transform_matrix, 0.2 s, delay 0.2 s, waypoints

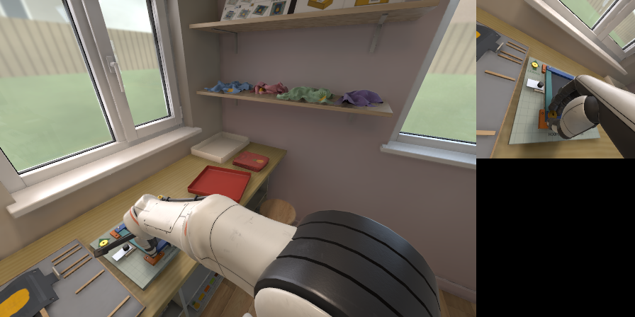R 510 41 865, -1 -1 -100, 99 -12 -1, 16, tips 21 49 176, 34 87 178, 8 85 177, -14 60 80, -31 60 72. Base. Camera 7 95 1452, 64 -59 -49, -68 -73 0
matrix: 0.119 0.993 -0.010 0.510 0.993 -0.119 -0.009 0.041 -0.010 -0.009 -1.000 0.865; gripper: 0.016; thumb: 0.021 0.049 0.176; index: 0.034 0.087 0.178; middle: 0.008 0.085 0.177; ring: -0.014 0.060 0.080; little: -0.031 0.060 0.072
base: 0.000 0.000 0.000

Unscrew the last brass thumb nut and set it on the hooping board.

matrix: -0.136 0.991 0.000 0.511 0.991 0.136 -0.003 0.040 -0.003 -0.001 -1.000 0.866; gripper: 0.001; thumb: 0.024 0.064 0.171; index: 0.033 0.077 0.175; middle: 0.008 0.079 0.175; ring: -0.014 0.060 0.079
